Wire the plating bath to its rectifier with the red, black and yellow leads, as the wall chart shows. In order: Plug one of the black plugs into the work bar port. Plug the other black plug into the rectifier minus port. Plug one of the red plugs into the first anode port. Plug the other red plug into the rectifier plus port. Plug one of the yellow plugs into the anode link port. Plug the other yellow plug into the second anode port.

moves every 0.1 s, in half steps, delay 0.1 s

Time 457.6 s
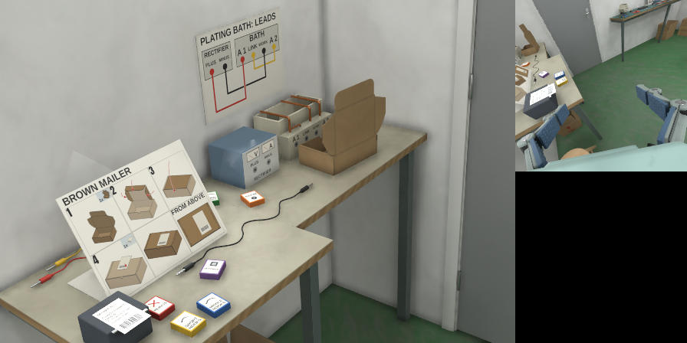C526 R396700470578550537545496411138e292669371

hold
R500496500
R500490500e500490500
R500480500e500478500
R500470500e500466500
R500460500e500460500
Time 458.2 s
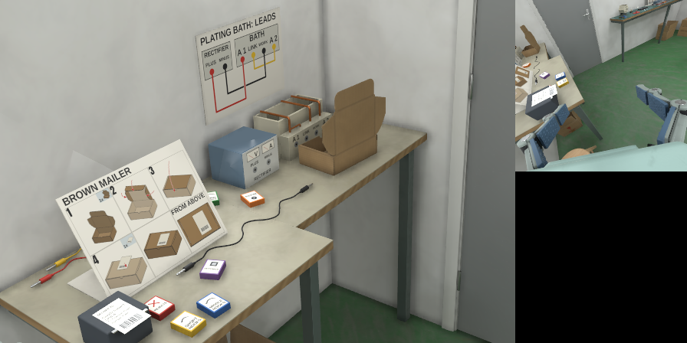C526 R396696470578550537545496411138e292665371

R500450500e501456499
R500448500e503456500
R500454500e500458500
R500460500e499460501
R500460500e500458500
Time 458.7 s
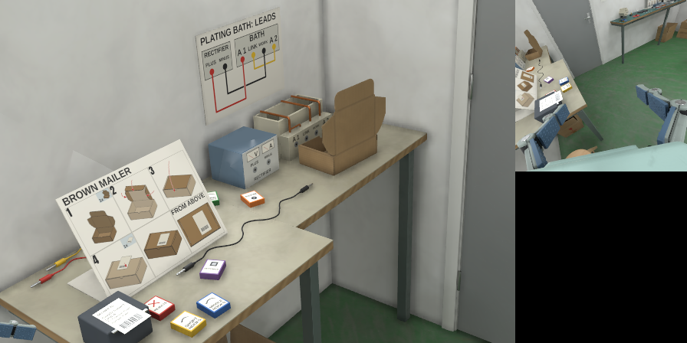C526 R396683470578550537545496411138e293653371

R500460500e500458500
R500456500e500458500
R500460500e500460500
R500464500e500462500
R500462500e500462500
